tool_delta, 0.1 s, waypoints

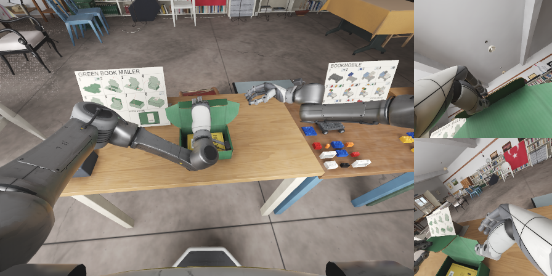R 190 456 600, -89 44 -13, -13 3 99, 32, tips 15 27 134, 25 75 135, 7 75 135, -11 76 131. L -18 441 537, -8 36 93, 8 93 -35, 0, tips 17 -42 134, 25 -56 136, 6 -57 136, -12 -58 132. Base. Head 0 50. Camera 677, 0 77 64, 100 0 0

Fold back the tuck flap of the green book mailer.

R500500499501499499499t500500500i500500500m500500500r500500500 L499521519514501500500t501486495i498510496m500505498r500502499 B500499500 E499500
